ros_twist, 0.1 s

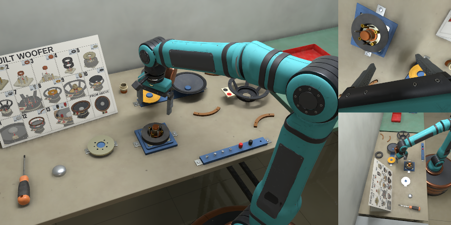R 497 249 79, 0 0 -100, 69 72 0, 110. Camera -450 467 901, 72 -21 -66, -25 -97 3

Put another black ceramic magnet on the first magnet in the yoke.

twist: {linear: {x: 0.260, y: -0.050, z: 0.007}, angular: {x: -0.01, y: 0.01, z: -0.33}}
gripper: {position: 0.110}
